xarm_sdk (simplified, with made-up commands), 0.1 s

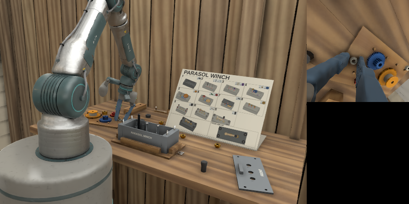R 450 260 22, -16 19 -97, -65 72 25, 24. Base. Camera -350 -740 465, 70 67 -27, 70 -72 4
arm.set_servo_cartesian([449.6, 260.1, 22.0, 165.7, 0.4, -138.4])
arm.set_gripper_position(230)
base.move(0.0, 0.0, 0.0)

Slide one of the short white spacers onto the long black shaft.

arm.set_servo_cartesian([448.7, 261.2, 16.8, 165.1, 0.4, -138.3])
arm.set_gripper_position(243)
base.move(0.1, 0.0, 0.0)
